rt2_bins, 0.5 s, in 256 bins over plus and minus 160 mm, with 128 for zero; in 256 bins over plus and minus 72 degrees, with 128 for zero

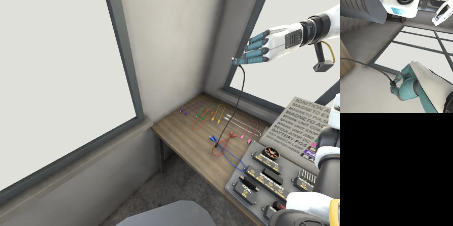R 444 -352 465, 76 41 -51, -48 88 -1, 0, tips 16 36 124, 16 58 126, 7 45 62, -10 43 56, -22 42 51. Base. Camera 121 -28 592, 70 -19 -68, -25 -97 2

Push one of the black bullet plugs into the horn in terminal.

0 128 128 130 128 128 128 255 127 128 128 128 128 128 128 128 128 128 128 128 128 128 128 128 128 128
